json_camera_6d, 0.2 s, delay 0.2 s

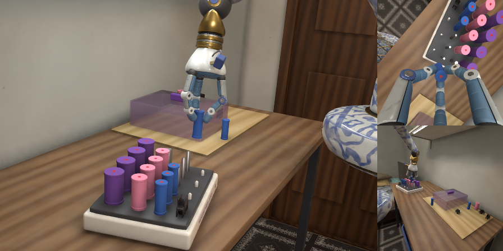R 23 -22 946, -14 99 2, -96 -14 25, 17, tips 0 -16 146, 15 9 146, -14 8 146. Base. Camera 445, 6 -95 -31
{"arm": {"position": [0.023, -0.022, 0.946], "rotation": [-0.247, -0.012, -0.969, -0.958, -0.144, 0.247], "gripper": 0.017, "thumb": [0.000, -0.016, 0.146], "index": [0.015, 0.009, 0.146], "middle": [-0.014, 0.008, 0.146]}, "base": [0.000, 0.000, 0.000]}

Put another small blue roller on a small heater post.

{"arm": {"position": [-0.010, 0.007, 0.865], "rotation": [-0.245, -0.010, -0.969, -0.958, -0.151, 0.244], "gripper": 0.003, "thumb": [0.000, -0.005, 0.141], "index": [0.004, 0.001, 0.140], "middle": [-0.004, -0.001, 0.140]}, "base": [0.000, 0.000, 0.000]}
